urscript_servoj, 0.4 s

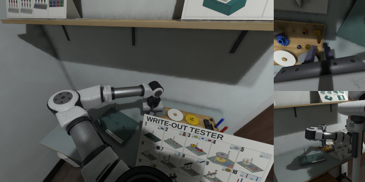R joints -62 102 89 126 80 84 107, 630 -8 969, 0 1 -100, -18 98 1, 30. Torso joints 671. Base. Camera 255 15 1474, 77 14 -63, 17 -98 0
servoj([-1.0823, 1.7790, 1.5568, 2.1922, 1.3992, 1.4649, 1.8594])
rq_move(186)
set_torso([0.671])
set_base([0.000, 0.000, 0.0000])

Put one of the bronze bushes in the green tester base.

servoj([-1.0790, 1.7691, 1.5745, 2.1965, 1.4183, 1.4534, 1.8538])
set_base([0.000, 0.000, -0.0001])
